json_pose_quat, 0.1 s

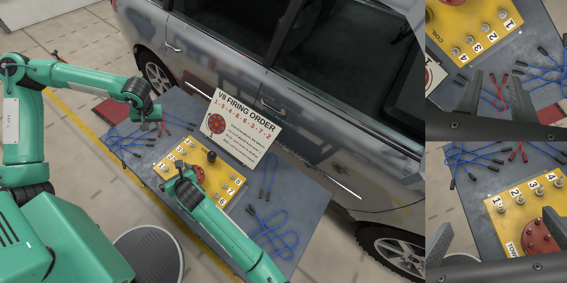R 458 7 291, 22 74 -64, 96 -28 0, 110. L 524 174 377, 8 2 -100, -68 73 -4, 32. Base. Camera 305 -279 1023, 43 30 -85, 64 -76 6
{"right": {"position": [0.458, 0.007, 0.291], "rotation": [0.254, -0.723, -0.543, -0.342], "gripper": 0.110}, "left": {"position": [0.524, 0.174, 0.377], "rotation": [0.039, -0.365, 0.930, -0.005], "gripper": 0.032}, "base": [0.000, 0.000, 0.000]}

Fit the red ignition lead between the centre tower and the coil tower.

{"left": {"position": [0.534, 0.212, 0.341], "rotation": [0.057, -0.480, 0.875, -0.004]}}
